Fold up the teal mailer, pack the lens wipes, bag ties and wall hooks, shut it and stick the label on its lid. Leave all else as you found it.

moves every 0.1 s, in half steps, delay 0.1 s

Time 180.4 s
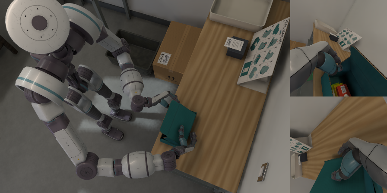C569 R516914344510524597566571475080t522507654i530608654m506608654e377874291 L502912387580544458452503412000t526453653i529431655m506435653e408905491

Lm500499500
Lt500503500i500496500m500496500
Rt495501499 Lt498508500i500488500m500491500
Lt497511500i500486500m500489500
Lt496509500i500491499m500487501
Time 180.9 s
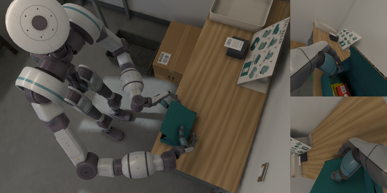C569 R516914345510524597566571475081t522507653i530608654m506608654e377874291 L502911387580544458452503412015t525460653i529421655m506427653e408905491

R500502500 Lt497504501i500498500m500492502
Rt495502500 Li500502500m500496502
Lt499500500
hold
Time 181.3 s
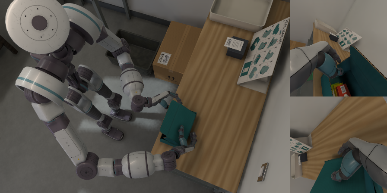C569 R516914345510524597566571475081t522507653i530608654m506608654e377874292 L502912387580544458452503412024t522464653i529420655m506419655e408905491

L500498500
Rt495503499
L495498506502504499500
L475500523506520498500
Rt495503500 L460494537516534498500e510466612
